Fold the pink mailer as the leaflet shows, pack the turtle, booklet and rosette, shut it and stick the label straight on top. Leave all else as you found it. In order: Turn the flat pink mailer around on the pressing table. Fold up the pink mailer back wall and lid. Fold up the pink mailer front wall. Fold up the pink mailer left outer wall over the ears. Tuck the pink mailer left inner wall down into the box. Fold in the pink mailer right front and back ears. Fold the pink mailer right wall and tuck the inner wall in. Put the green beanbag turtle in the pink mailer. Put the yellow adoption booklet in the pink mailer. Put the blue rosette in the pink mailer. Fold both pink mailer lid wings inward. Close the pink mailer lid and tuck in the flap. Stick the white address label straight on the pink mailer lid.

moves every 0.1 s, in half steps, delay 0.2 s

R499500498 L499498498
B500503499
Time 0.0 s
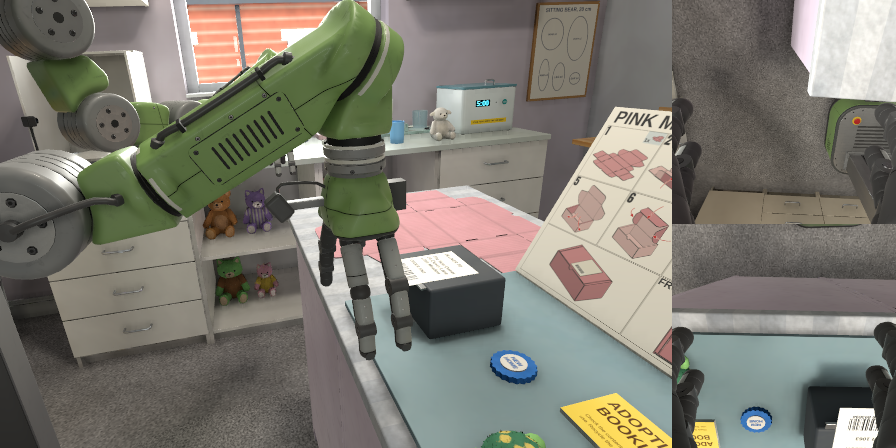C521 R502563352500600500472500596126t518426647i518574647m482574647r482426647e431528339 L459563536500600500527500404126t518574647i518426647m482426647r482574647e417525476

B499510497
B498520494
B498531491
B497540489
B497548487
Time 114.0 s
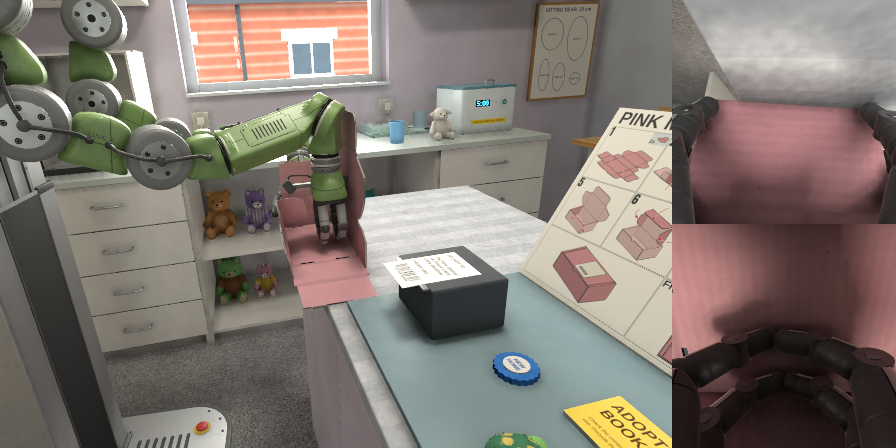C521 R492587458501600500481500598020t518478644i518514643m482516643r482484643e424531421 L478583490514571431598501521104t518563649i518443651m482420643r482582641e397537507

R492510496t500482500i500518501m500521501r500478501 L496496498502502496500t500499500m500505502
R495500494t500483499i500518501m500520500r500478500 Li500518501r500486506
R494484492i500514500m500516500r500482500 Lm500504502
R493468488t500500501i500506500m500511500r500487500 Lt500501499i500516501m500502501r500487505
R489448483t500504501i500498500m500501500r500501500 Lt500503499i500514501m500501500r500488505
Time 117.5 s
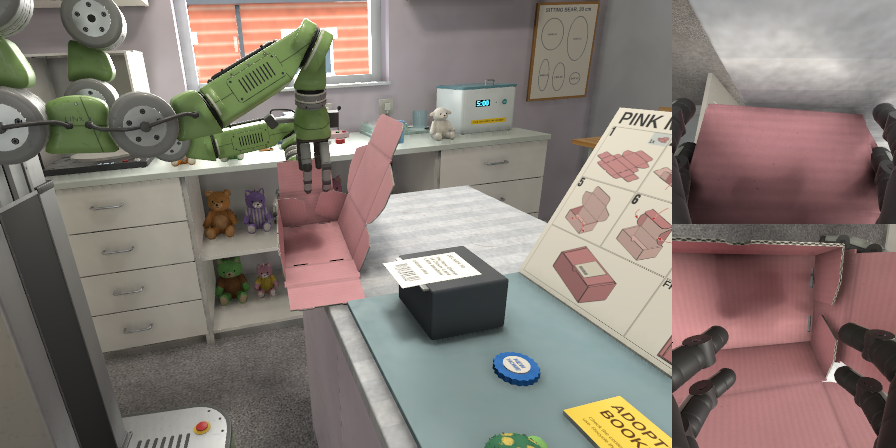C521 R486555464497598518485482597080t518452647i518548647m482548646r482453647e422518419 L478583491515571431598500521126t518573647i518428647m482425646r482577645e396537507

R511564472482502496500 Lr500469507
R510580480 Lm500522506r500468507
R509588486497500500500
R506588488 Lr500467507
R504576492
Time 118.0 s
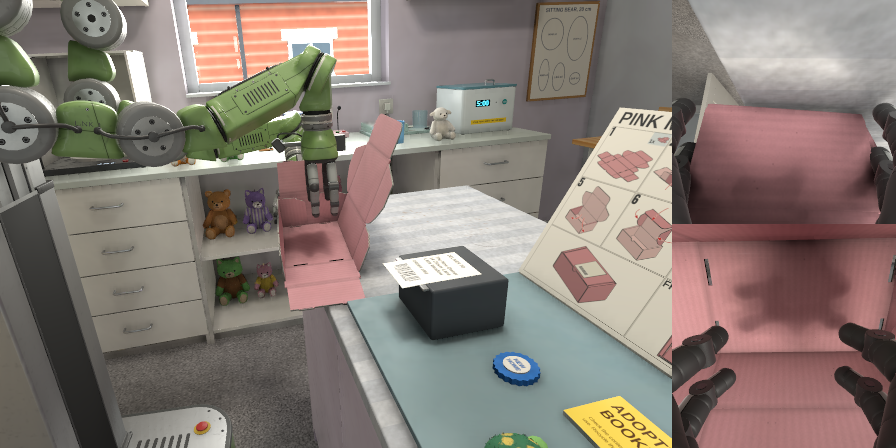C521 R489568456500600500487500599080t518452647i518548647m482548646r482453647e423523420 L478583491515571431598499521126t518573647i518428647m482426646r482576645e396537507

R501556494 Lm500522507r500466508
R499540496e498526497 Lm500523507e504498499
R499528496 Lr500465508
R499520498 Lr500465507
R498522497 Lr500464507
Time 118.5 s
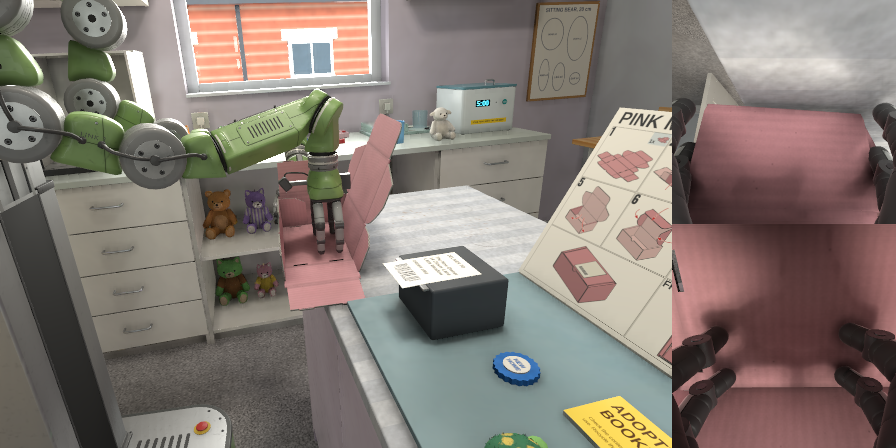C521 R490586455500600500487500599080t518452647i518548646m482548646r482452647e422532419 L478583491515571431598500521126t518573647i518428647m482426646r482575646e396537507

R498524497 Lm500522506r500463507
R496524495i500500501m500500501r500501500 Lr500462507
hold
Rr500502501 Lr500461507
hold
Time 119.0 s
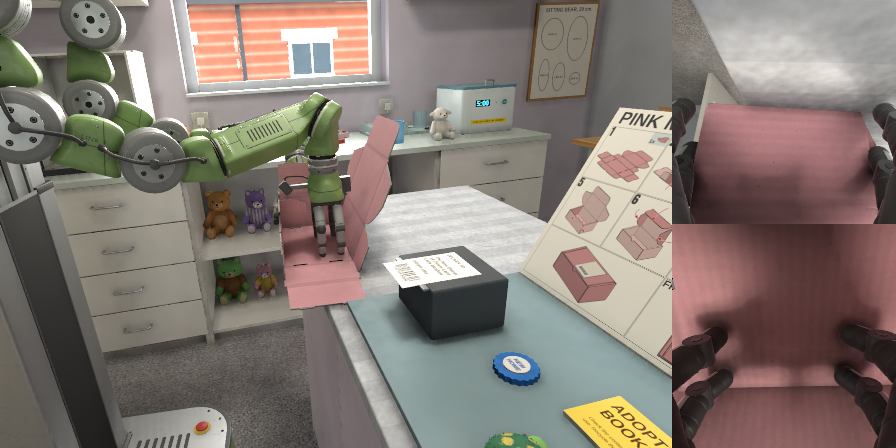C521 R491587455501600500487500599080t519452647i518548646m482548646r482451646e422533419 L477583491515571431598501521126t518573647i518428647m482428647r482576646e396537507

Rm500501501 L500500497500500500500r500460506
Ri500500502r500503501 Lr500459506
hold
hold
L502500499500500500500m500522505
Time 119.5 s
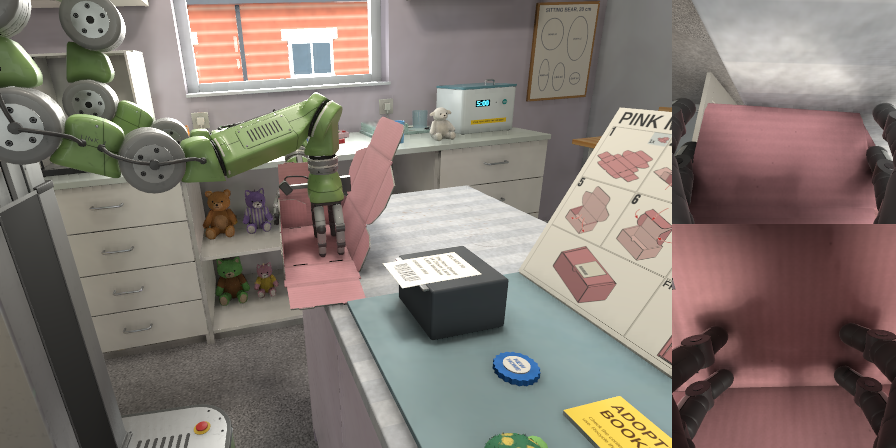C521 R491587455501600501486499599080t519452647i518548646m482548647r482451646e423532419 L477583491515571431598501522126t518573647i518428647m482427647r482575646e396537507

Lr500459506
Rr500503502
Lm500523506
Ri500499501r500503502 Lm500524506
L502500499500500500500
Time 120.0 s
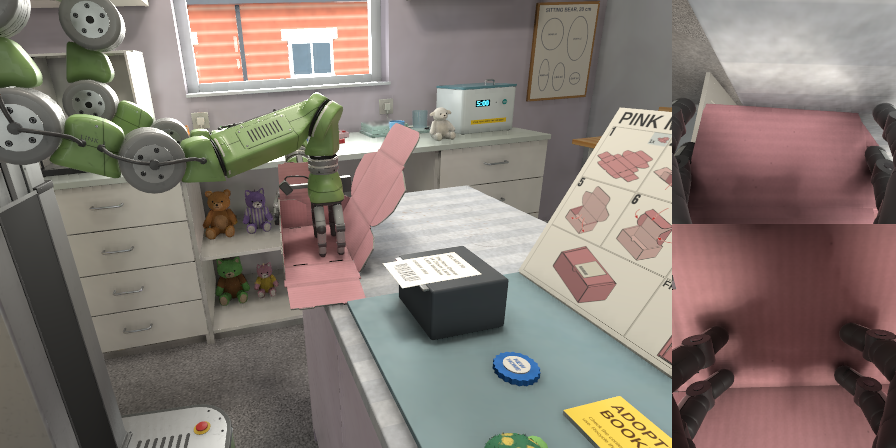C521 R491587455501600501486499599080t519452647i518549647m482548647r482451646e423532419 L478583491515571431597500522126t518573647i518428647m482426646r482574646e396537507

Lr500459506
hold
Rr500503501 Lm500525507
Ri500498501m500500499 Lt500504498i500495498m500520506r500464506
Lt500510495i500490495m500513504r500472505
Lt500515491i500485491m500504500r500481502
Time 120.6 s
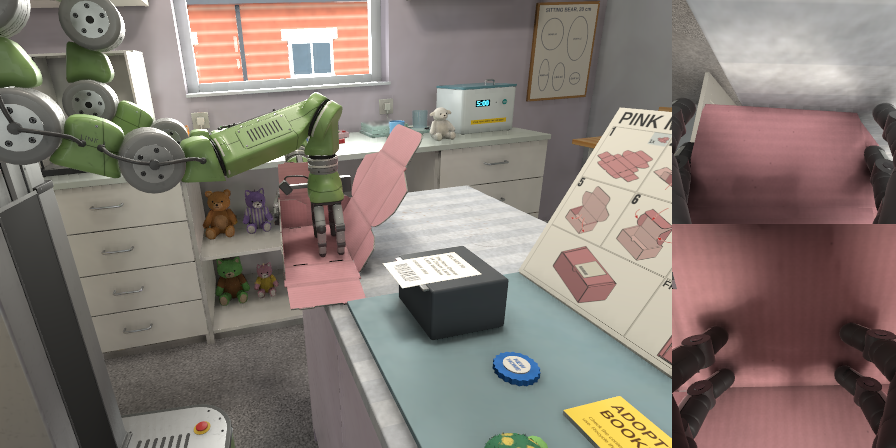C521 R491586455501600501486500599081t519452647i518549647m482548647r482452647e423532420 L478583491516571431597500523126t518573647i518428647m482426646r482573646e396537507

Lt500518488i500482488m500495496r500492499
Lt500519486i500480487m500484491r500504497
Lt500514489i500484489m500478488r500512495
Rr500504502 Lm500479487r500517493
Ri500498501 Lm500484488r500518490
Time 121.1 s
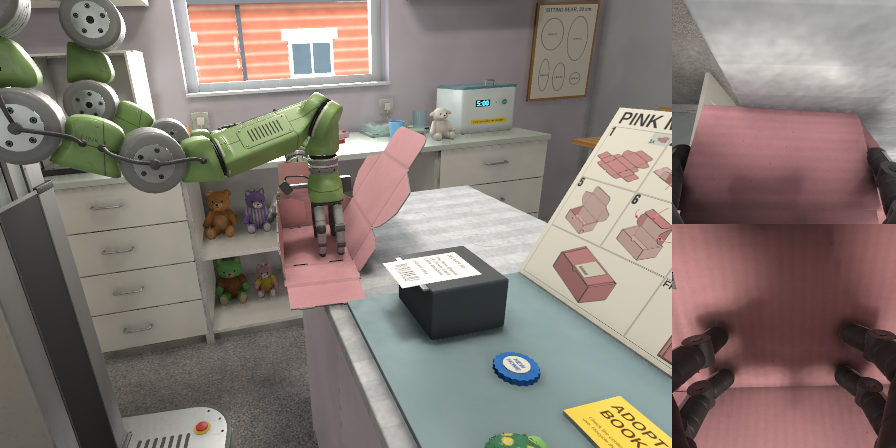C521 R491586455501600500486500599081t519452647i518549647m482548646r482451647e423532420 L478583491516571431597500523126t518597631i518404633m482415639r482576643e396537507

Li500497498m500491493r500516490
Rr500504501 Lm500495496r500512492
Lr500508494
hold
Ri500497501 Lm500500499
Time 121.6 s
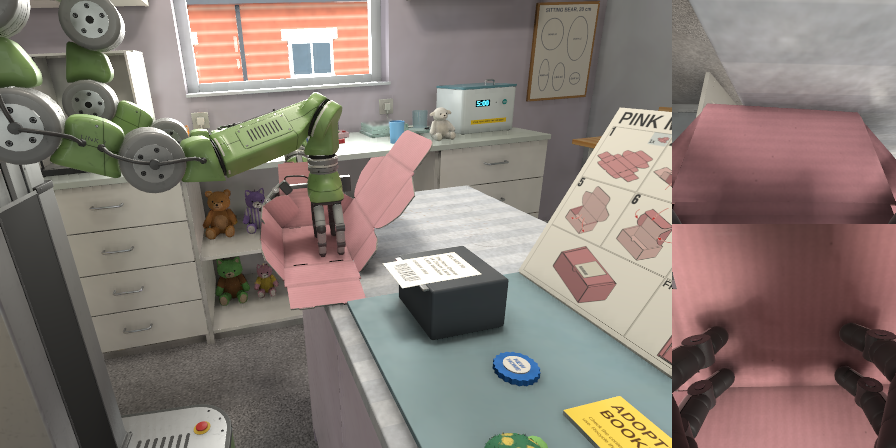C521 R491586455501600500486500599081t519452647i518548647m482548646r482451647e423532420 L478583491516571431597500522126t518601627i518398629m482395626r482600631e396537507

Lm500501500
Rr500505501
Lm500498499
Lm500497498
L501498494502504499500
L501498494500508497500m500501500
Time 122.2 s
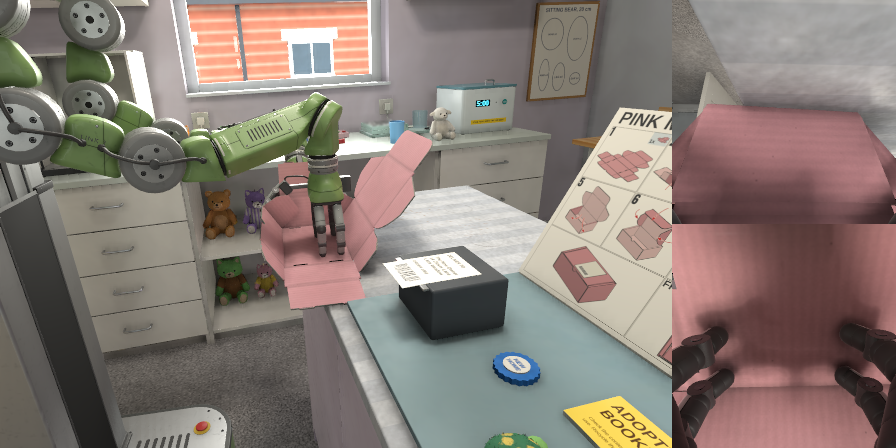C521 R491586455501600500486500599081t519452647i518549646m482548646r482451647e423532420 L478583491516571431598500522126t518601627i518398629m482395627r482601630e396537507

L503504500500508497500
L504510509500508497500m500501501
Ri500496501 L507512515502512496500
L507514515502514496500m500499499
L508514517504512495500
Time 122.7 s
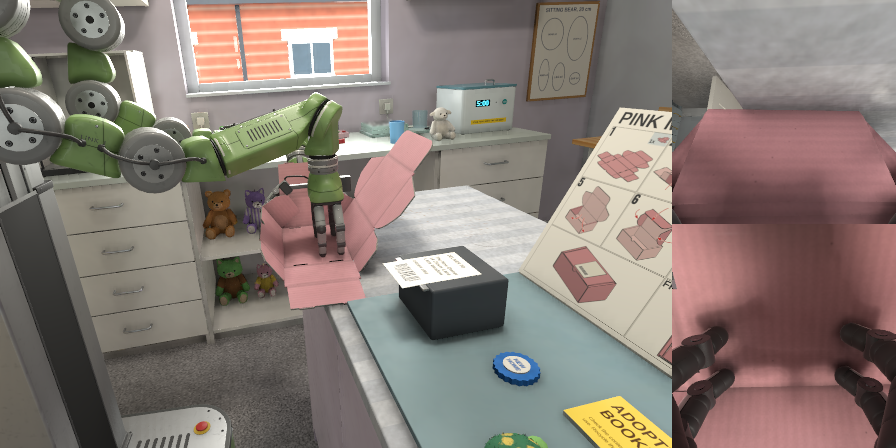C521 R491587455501600500486500599081t519452647i518549646m482548646r482452647e423532420 L478584492513571430599497516126t518601627i518398629m482397628r482601630e398537508

L508514517502512493500r500502499
L508514517502514493500r500502498
Rr500506501 L507514515502514496500r500501499
L507514515502512496500
L507512512502510496500m500499500
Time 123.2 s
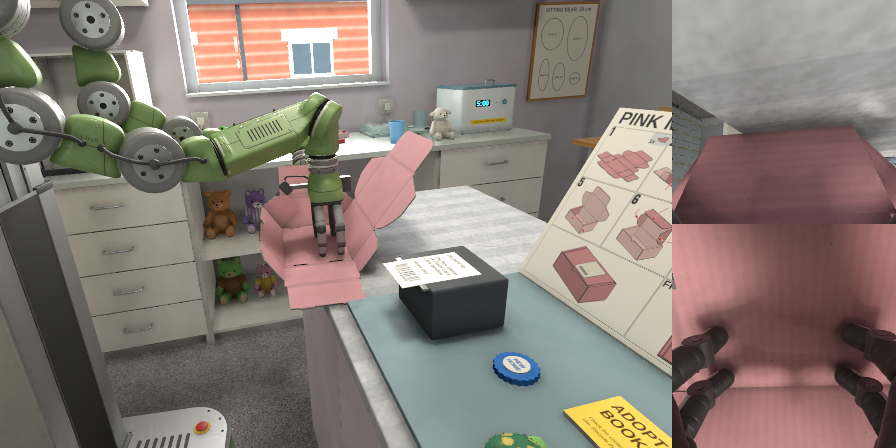C521 R491587455501600500486500599081t519452647i518549646m482548646r482451647e423532420 L479587496508571430600492503126t518601627i518398629m482398629r482602629e403536511

L504508509502508496500
Ri500495501 L504504505
L502504503502502499500
L503502500m500501500
hold
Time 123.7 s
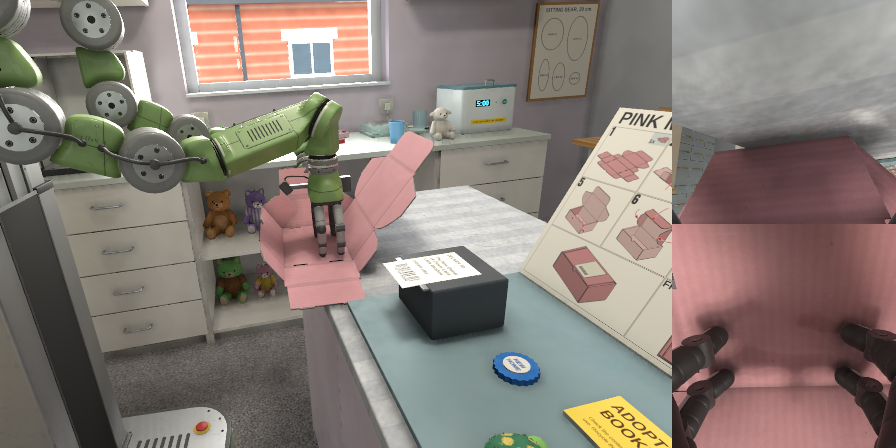C521 R491587455501600500487500599081t519452647i518549646m482548646r482451646e423532420 L480590499505572430599489496126t518601627i518398629m482397629r482601629e407536513

hold
L504500489
L508500481
Rr500507501 L509502468500500503500
L508502461498498501500
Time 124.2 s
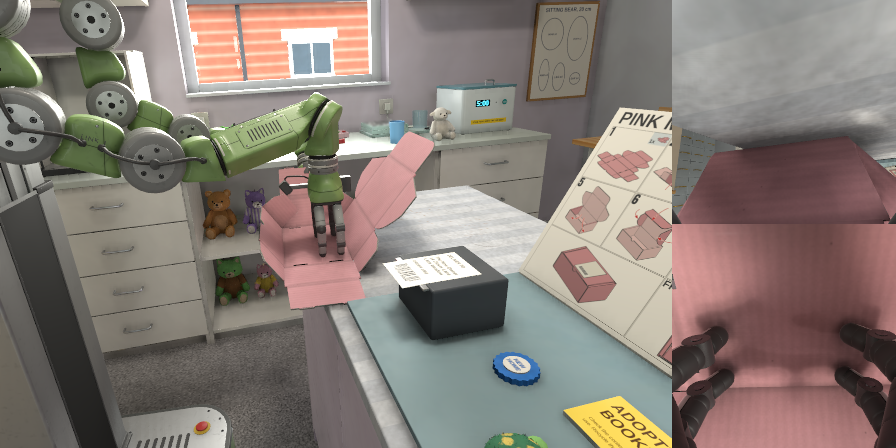C521 R491587455501600500487500599081t519452647i518548646m482548646r482451646e423532420 L481589498505572431599489496126t518601627i518398629m482398629r482601629e407536513

L506500458500494500500r500502499
L504500459500488500500
Ri500494502 L502500463500482500500r500501499
L500502467500478500500
Rr500508501 L501502474502484499500r500496503
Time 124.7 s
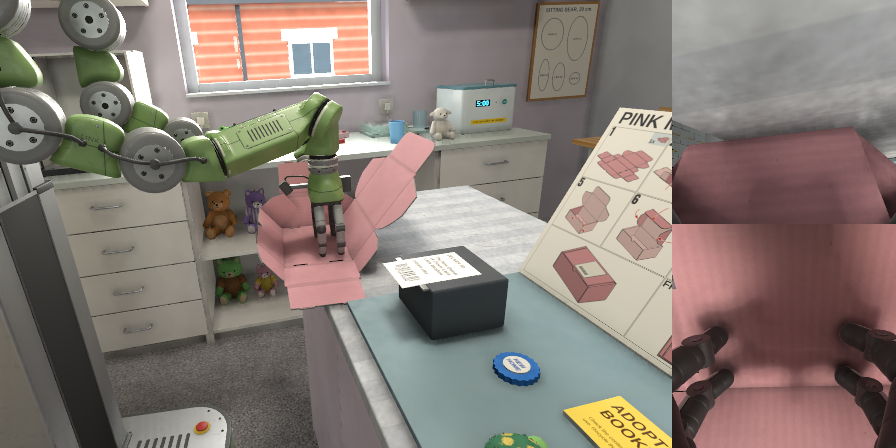C521 R491587455501600500487500599080t519452647i518548646m482548646r482451646e423532420 L482589489511571431599490505126t518601627i518398629m482398629r482606626e403538508

L500502480502492499500
Rr500509501 Lr500498502
Rr500510501 L503502485501496502500
Ri500497502
Rr500511501 Lm500501501r500497502
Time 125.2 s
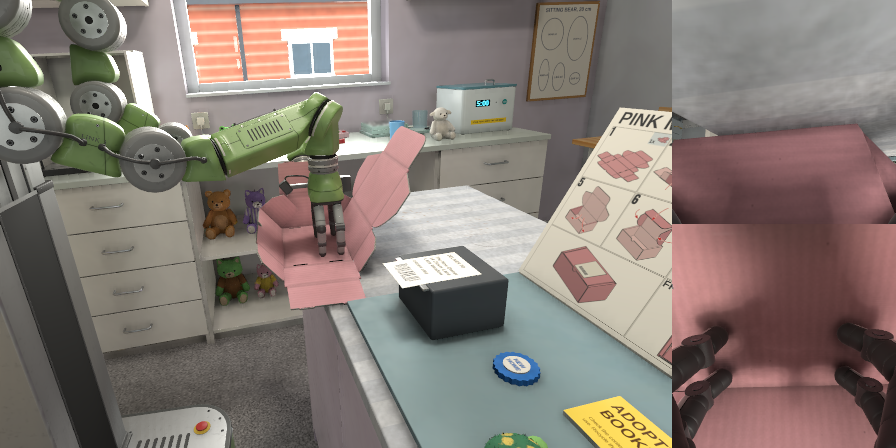C521 R491586455501600501486499599079t519452647i518547647m482548646r482450646e423532420 L482589487516571431599489512126t518601627i518398629m482397628r482603628e399540507

Lt500497502i500503502r500494504
Ri500497501r500511501 L502500486t500491507i500510506m500501501r500488507
L499498486502496503500t500488510i500513509r500486509
Ri500497501r500512501 L497494487502496506500t500489509i500513508r500493505
Ri500497501 L497490487t500488509i500511507r500503498
Ri500497501 L497488490503498508500t500487508i500510506
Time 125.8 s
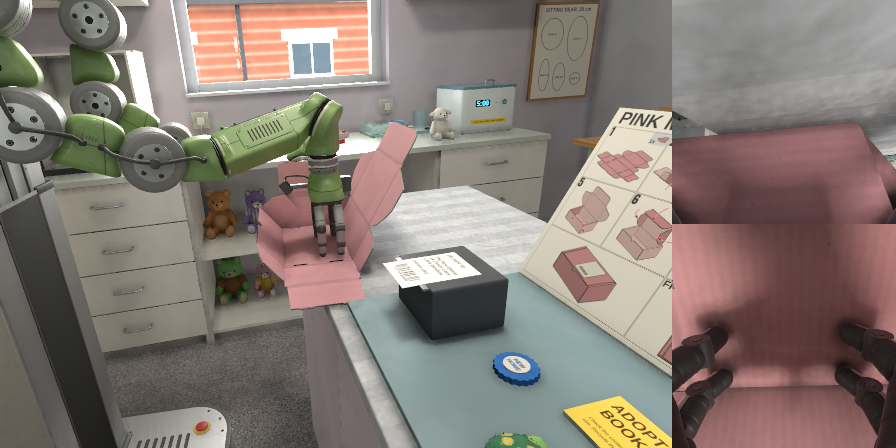C521 R491586455501600501486499599080t519452647i518548647m482548646r482451646e423532419 L481589487516571431599489512126t518592635i518408635m482396627r482595633e398540507

L498486491t500488508i500512508r500502499
Rr500511500 L498486491500500507500t500489506i500511507
L500488493500500507500t500496502i500502501m500503502r500499501
L499488496500498507500t500501498i500503500m500507506r500492505
L499486496499498506500t501496500i500510502m500513510r500484509
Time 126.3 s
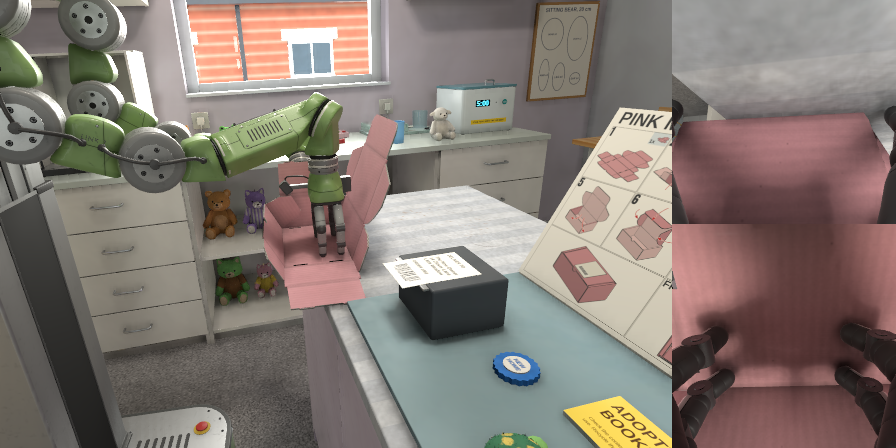C521 R491587455501600500486500599081t519452647i518549646m482548646r482452646e423532419 L480587486514571431599493513126t518578645i518422645m482396627r482599631e398539506

Ri500495501r500511501 L499486496499500506500t500489502i500521505m500520513r500477512
L501486494499500506500t500489504i500520506m500519512r500479511
L501486494499498506500t500489504i500521506m500520510r500479509
Ri500495501 L500488493t500488504i500518504m500518507r500481507
L501490492501498504500t500490503i500517503m500517505r500482506
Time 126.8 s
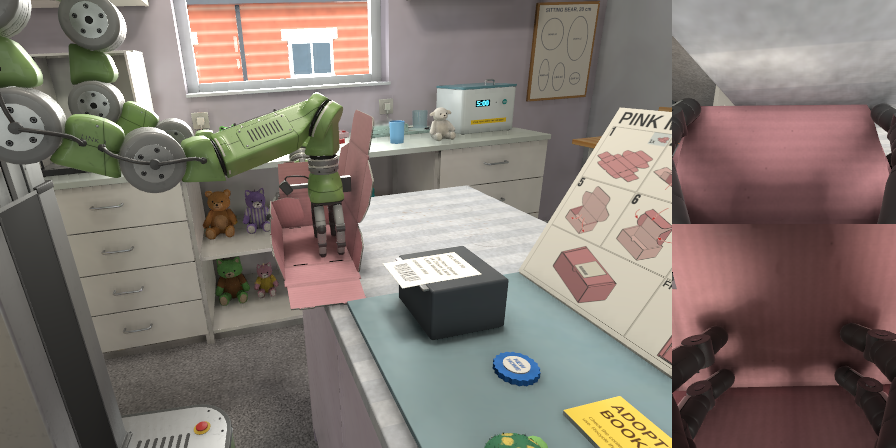C521 R491587455501600500486500599081t519452647i518548646m482548646r482451646e423532419 L479584487511571430599498513118t518569647i518436648m482412639r482583640e400537507

Rr500512501 Lt500493502i500516503m500513504
Lt500496501i500513503m500506502r500489505
Ri500495502 L502496493t499501500i500506502m500496499r500495503
L504498495t499505499i500500501m500492497r500500501
Lt499507498i500496499m500491496r500503499
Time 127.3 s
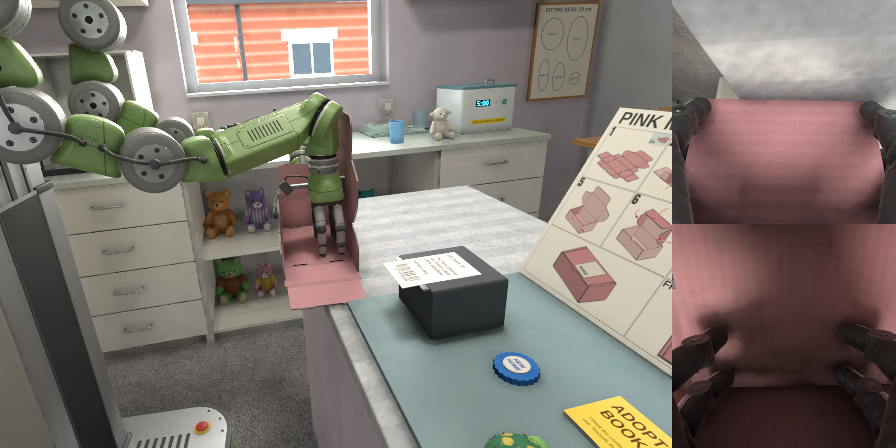C521 R491587455501600500486500599081t519452647i518548646m482548646r482451646e423532419 L479583487510572431599499513109t519563649i518438650m482424643r482577642e400536507

L502500493501498502500t500508498i500495499m500493497r500503499
L502502493t500503499i500499499m500500499r500499500
Rr500512501 Lt500494501i500509501m500510504r500489504
Ri500494501 Lt500488503i500516502m500516507r500482506
Li500516503m500515507
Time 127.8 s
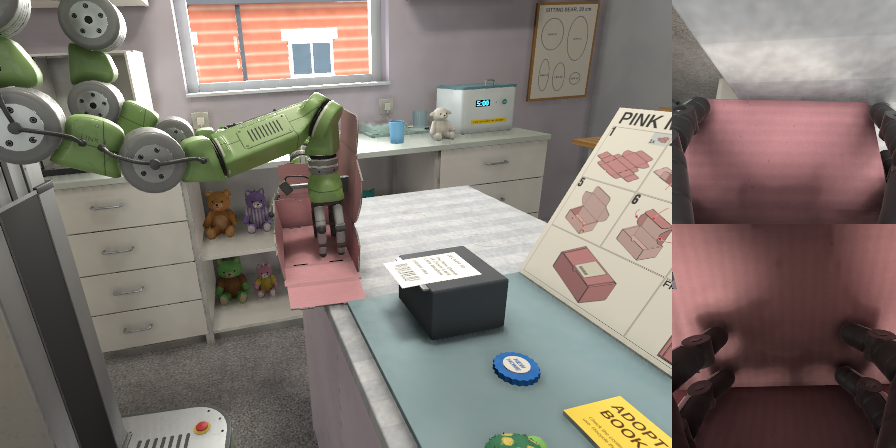C521 R491587455501600501486500599081t519452647i518549647m482548646r482452646e423532419 L479583487509572432599500513117t519570647i518437650m482414639r482581641e400536507

Lt500485502i500523501m500522509r500477509
Lt500489501i500519501m500515506r500481508
Lt500492500i500516501m500509504r500485507
R495522496 Lt500496500i500510501m500503502r500490505
R495518496 Lt500499499i500507500m500499500r500494503
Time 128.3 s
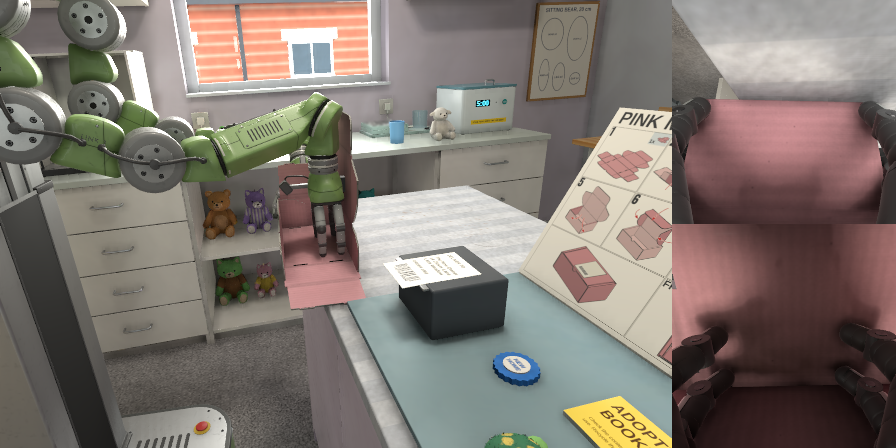C521 R491587455501600500486500599081t519452647i518548646m482548646r482452646e423532420 L479583487510572431599500514109t519563649i518437649m482423643r482577643e400536507

R493512498 Lt500501499i500504500m500498499r500496502
R493508498i500494501 Lt500498500i500511501m500505502r500490504
R492500499i500494501r500511501 Lt500497501i500510502m500508504
R492490499i500494501 Lr500489504
R494484499r500504501 Lt500497501i500512502m500509504
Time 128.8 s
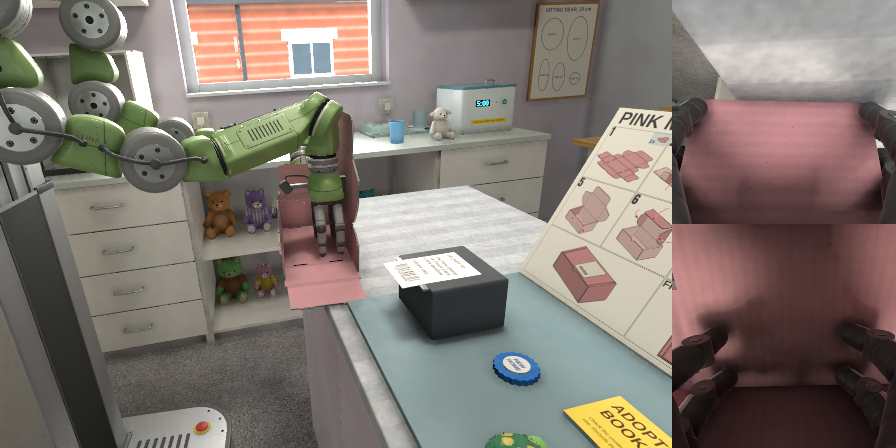C521 R491586455500600500487500599080t519452647i518548647m482548646r482456647e422532420 L479583487510572431599500514110t519562648i518436648m482419641r482578643e399537507

R498484497i500501500r500495500 Lt500495501i500513502m500510504r500488505
R498490497i500504499r500490499 Lt500498500i500509501m500506502r500493503
Ri500505499r500490499 Lt500501500i500505501m500502501r500496502
Lt500502500i500503501m500499500r500497502
Lt500498501i500508502m500504503r500492504
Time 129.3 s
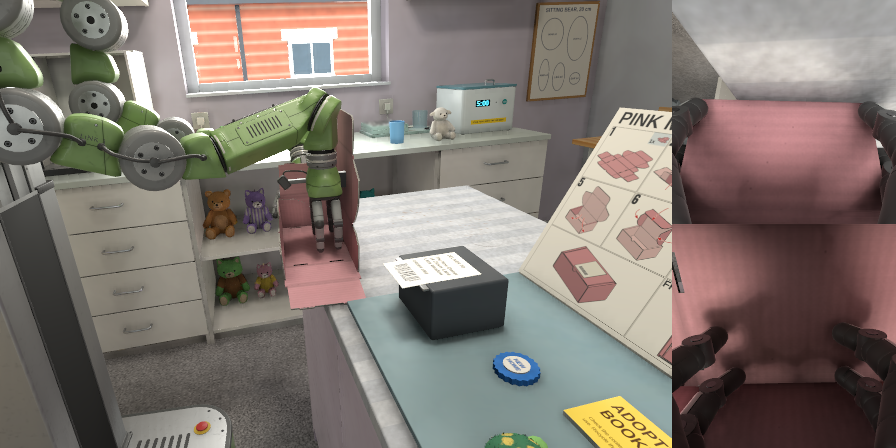C521 R490584455500600500487500599077t519452647i518545647m482548646r482457648e422531420 L479583487510572431599500514110t519562648i518436648m482421642r482578643e399536507

Lt500494501i500515503m500512505r500485506
R496498495t500504500i500497500m500496501r500502500 Lt499492501i500517503m500515506r500483506
R496488491t500505500i500496500m500495501r500504500 Lt499494501i500516503m500513505r500485506
R492476486i500496500 Li500515502m500510504r500487505
R488456484503500500500t500503500i500495500m500495500r500505500 Lt500494501
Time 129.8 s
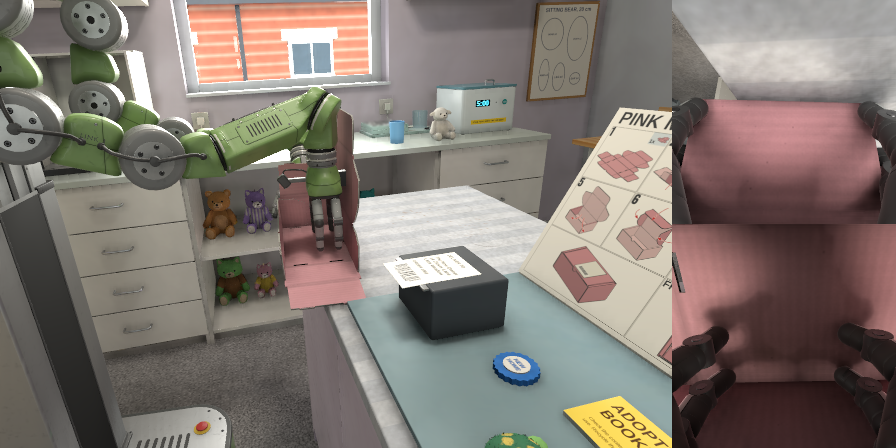C521 R490583455500600500487500599077t519454647i518546647m482547647r482453647e422531420 L479583487510572431599500514110t519562649i518436648m482421642r482577644e399536507

R483440485508500501500t500513498i500480497m500480497r500519497
R480428500518500501500t500504499i500494499m500494499r500506499 Lm500509504
R479424519528500504500t500497500i500504500m500504500r500497500 Li500514502
R478418534535500506500t500493501r500490501 Lt500495500i500513502m500508503r500488504
R478420544539500508500
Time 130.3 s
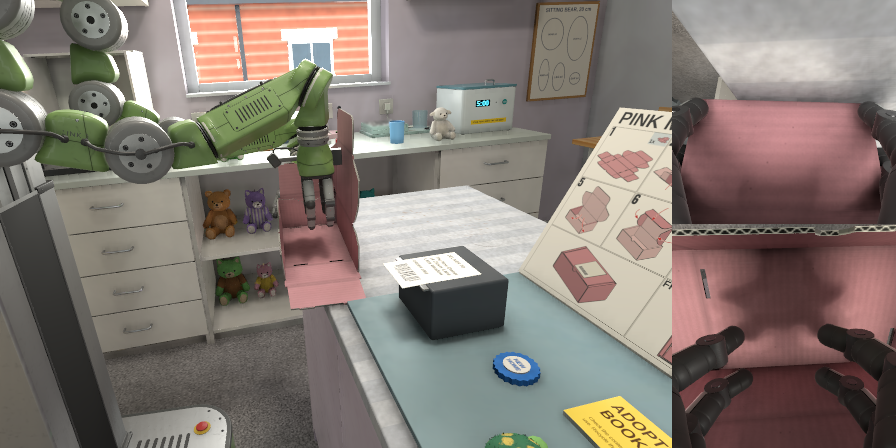C521 R486570454500600509487491599054t519463646i518533645m482533646r482466646e419528417 L479583487510572431599500514110t519562649i518436648m482421642r482577644e399536507

R480428550538500506500 Li500512502m500507503r500489504
R481442557533500507500 Lt500497501i500510502m500505503r500493504
R484458565526500505500 Lt500500501i500506501m500502501r500496502
R486474571522500503500 Lt500502500i500504501m500500501r500498502
R487492563514500502500 Lt500499500i500508501m500505502r500492503
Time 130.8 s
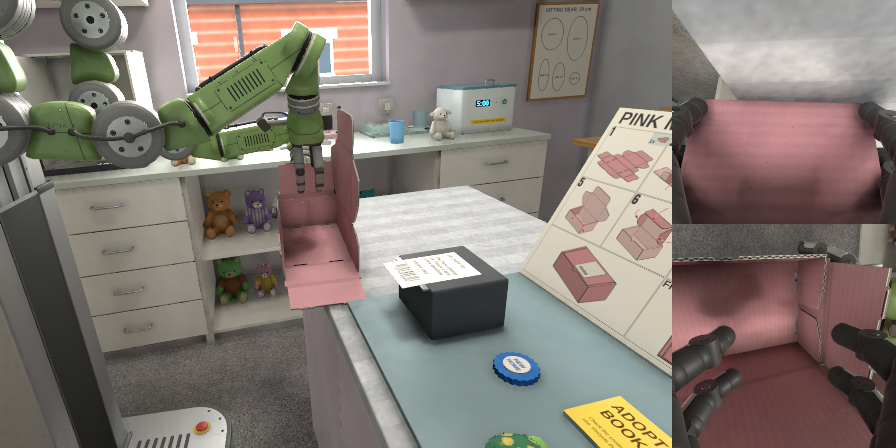C521 R481551470495592540488460591069t519457647i518543646m482542647r482457647e418521415 L479583487510572431599500514110t519562649i518436648m482419642r482579644e399536507

R490500550508500501500e508512517 Lt500496500i500512502m500510504r500488505e502498499
R493504528506500501500 Lr500486505
R496502511 Lr500488505
Lm500508503
Lt500495501i500513502
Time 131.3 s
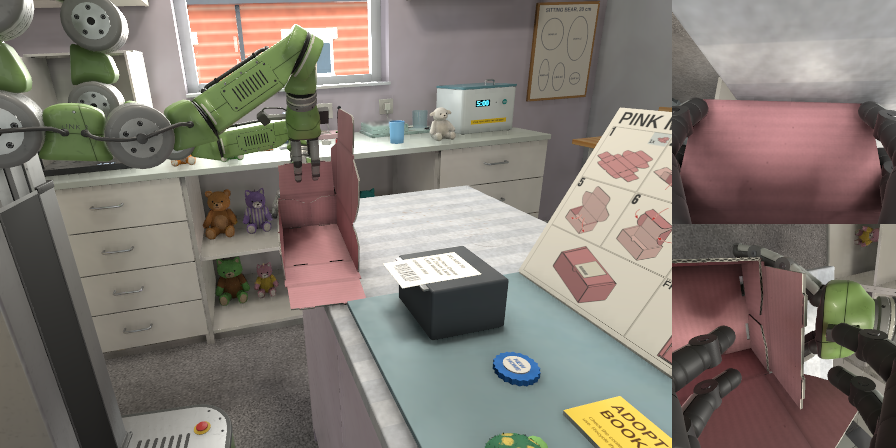C521 R479550482494588547489453588069t519457647i518543646m482542647r482457647e419522418 L479583487510572431599500514110t519562648i518436648m482420642r482578644e399536507

R499500496
Li500512502
Lm500507503
Lt500496501r500489504
Lm500506503
R499500496
Li500513502m500507503r500489504
Lt500494501i500514502m500510504r500488505
Li500515502
Lt500497501i500511502m500506503r500491504
R499504496 Lt500495501i500514503m500508504r500488505
R502514496
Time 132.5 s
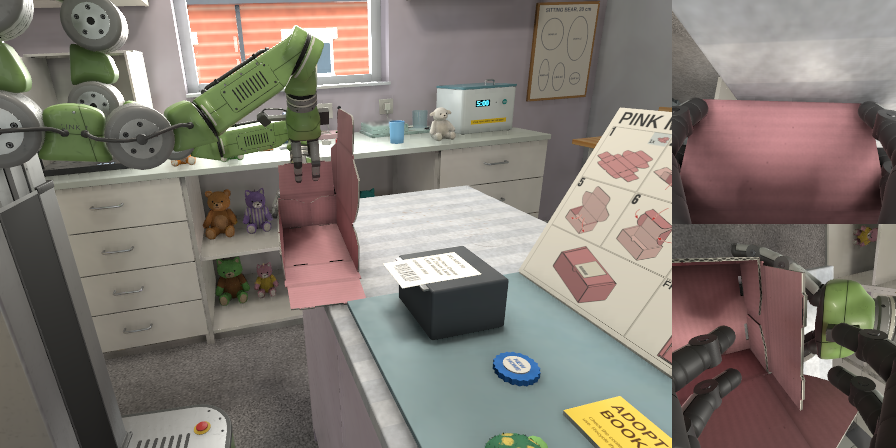C521 R480551482494588547489453587069t519457647i518543646m482542647r482457647e419522418 L479583487510572431599500514110t519562649i518436648m482421642r482578644e399536507

R502528493 Li500514502
R501538494
R500542490
R499538488499500498500 Li500513502
R500526477496502498500 Li500512502m500508503r500489504
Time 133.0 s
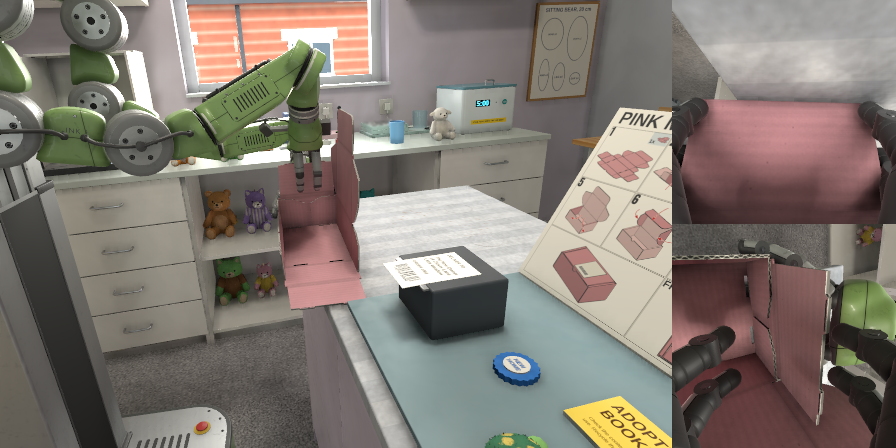C521 R480558481494588547489453587069t519457647i518543646m482542647r482457647e418526418 L479583487510572431599500514110t519562649i518436648m482420642r482578644e399536507

R503512465494500499500 Lt500496500m500507503
R506502455492500499500 Lr500490504
R505504451492500499500 Li500513502r500490504
R505510454492500499500 Lt500495501m500508503
R505518454492500499500 Li500512502m500507503
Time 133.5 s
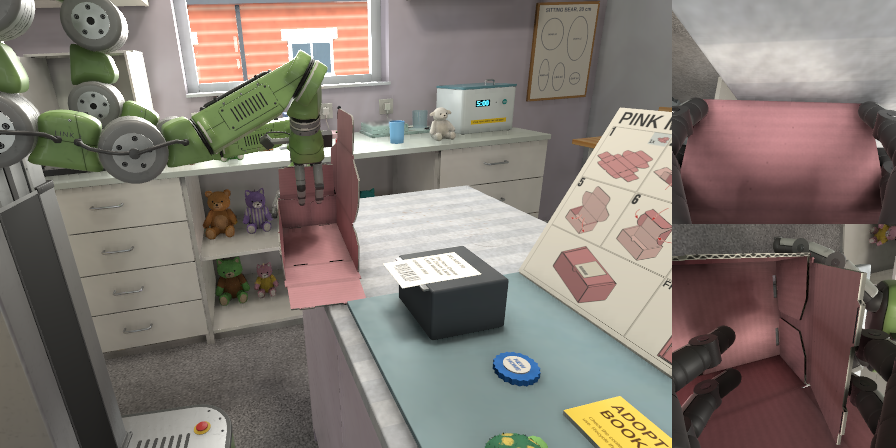C521 R481562473495591542488458590071t519457647i518544647m482544647r482457647e417527415 L479583487510572431599500514110t519562648i518436648m482420642r482577644e399536507

R504528459490500500500 Lt500496501r500491504
R503534465492500499500i500497500m500497500 Lm500506503
R502540473490500497500i500496500m500496500 Lm500507503r500490504
R503542480490500497500 Lr500489504
R500546490490500500500i500495500m500496500
